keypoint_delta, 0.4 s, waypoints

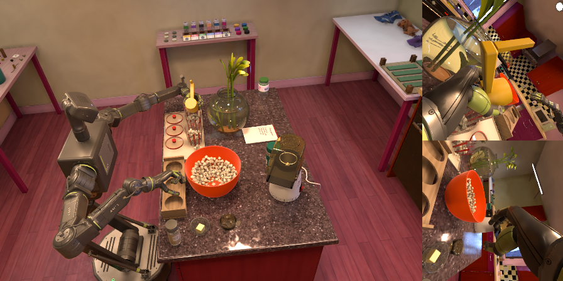R -216 1099 939, 71 70 -6, 32 -25 91, 42, tips 15 19 124, 24 75 125, 6 76 125, -10 40 66, -21 39 59. L -197 1148 1630, -15 -2 -99, -99 -1 15, 67, tips 17 -6 125, 21 -88 126, 4 -89 125, -13 -90 121, -28 -85 109. Base. Camera 2267, -5 66 75, 100 7 0

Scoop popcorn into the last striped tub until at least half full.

R500500500498501496501499504t500499500i500500500r500500500l500500500 L500498499515501498486501503t500469496i500516500m500509499r501503500l500500500 B500500500
